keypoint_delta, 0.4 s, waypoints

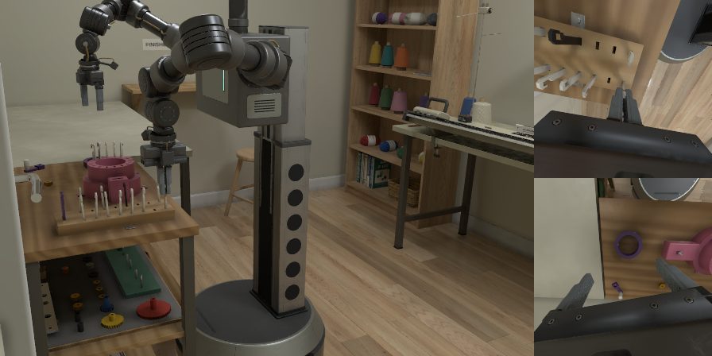R -604 311 1896, 0 100 0, 66 0 -75, 110. L -264 449 1379, 0 100 0, 90 0 44, 4. Base. Camera 531, 0 29 96, 100 -2 0

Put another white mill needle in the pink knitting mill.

R500500500500500500500499500 L499484500497500497505500501 B500500500
